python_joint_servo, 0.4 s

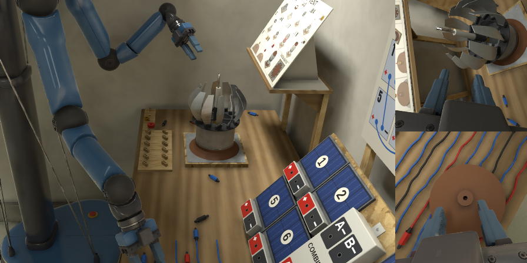R joints 58 21 68 6 -54 -10, 417 -719 94, 37 -44 -82, -77 -64 0, 51. L joints 12 14 120 46 -98 -123, 567 158 372, 52 -62 -59, -47 37 -80, 38. Torso joints 727. Base. Camera 451 -1423 893, 8 87 -49, 100 -6 4
right.servo_j([1.010, 0.359, 1.181, 0.099, -0.936, -0.168])
right.gripper.move(0.051)
left.servo_j([0.214, 0.251, 2.089, 0.810, -1.712, -2.141])
left.gripper.move(0.038)
torso.move(0.727)
base.move(0.000, 0.000, 0.000)

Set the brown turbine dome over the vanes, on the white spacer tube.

right.servo_j([1.014, 0.381, 1.119, 0.104, -0.897, -0.177])
right.gripper.move(0.052)
left.servo_j([0.213, 0.251, 2.089, 0.809, -1.712, -2.141])
